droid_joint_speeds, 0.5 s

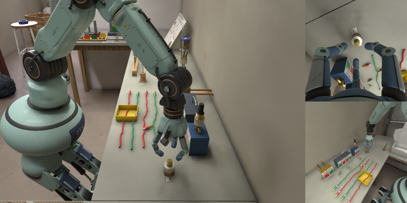R joints 23 31 96 5 45 -164, 464 -209 102, 1 0 -100, -73 68 -1, 50, tips 0 -33 147, 28 16 146, -29 16 147. Torso joints 241. Camera 459 -748 618, -9 85 -52, 99 11 0

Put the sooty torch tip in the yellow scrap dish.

[-0.15, -0.23, -0.29, -0.06, 0.52, 0.21, 0.65, 0.000, 0.000, 0.000, 0.000, 0.000, 0.000, 0.000, 0.000, 0.000, 0.000]
